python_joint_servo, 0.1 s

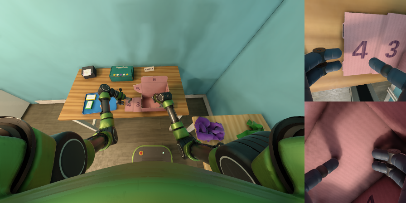R joints -18 5 91 17 -60 146, 536 -54 7, 5 -5 -100, -69 -72 0, 53, tips 0 -36 133, 12 34 134, -12 35 134. L joints 17 14 81 53 -104 85, 534 236 35, 1 -23 -97, 3 -97 23, 42, tips 0 30 129, 12 -29 131, -12 -29 131. Torso joints 640. Base. Head 0 61. Camera 94 0 848, 49 0 -87, 0 -100 0
right.servo_j([-0.310, 0.093, 1.581, 0.305, -1.040, 2.546])
right.gripper.move(0.053)
right.move_thumb(0.000, -0.036, 0.133)
right.move_index(0.012, 0.034, 0.134)
right.move_middle(-0.012, 0.035, 0.134)
left.servo_j([0.289, 0.243, 1.406, 0.926, -1.824, 1.477])
left.gripper.move(0.042)
left.move_thumb(0.000, 0.030, 0.129)
left.move_index(0.012, -0.029, 0.131)
left.move_middle(-0.012, -0.029, 0.131)
torso.move(0.640)
base.move(0.000, 0.000, 0.000)
head.move(0.000, 1.060)

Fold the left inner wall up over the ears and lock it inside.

right.servo_j([-0.317, 0.105, 1.539, 0.284, -1.036, 2.553])
right.gripper.move(0.061)
right.move_thumb(0.000, -0.045, 0.136)
right.move_middle(-0.012, 0.033, 0.134)
left.servo_j([0.284, 0.244, 1.326, 0.895, -1.771, 1.409])
left.gripper.move(0.043)
torso.move(0.639)
head.move(-0.003, 1.060)
